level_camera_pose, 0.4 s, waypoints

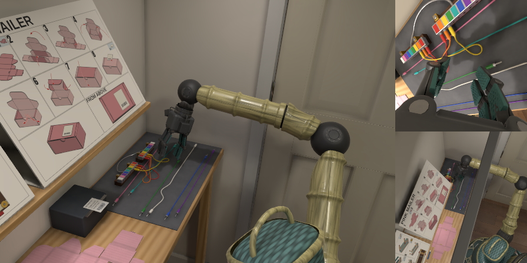R -60 698 1109, -27 94 -21, 87 33 36, 54. Base. Camera 763, 3 48 88, 100 -6 0
R485674527473594479587533536054 B500500500

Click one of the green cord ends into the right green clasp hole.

R487676526486599490598512487054
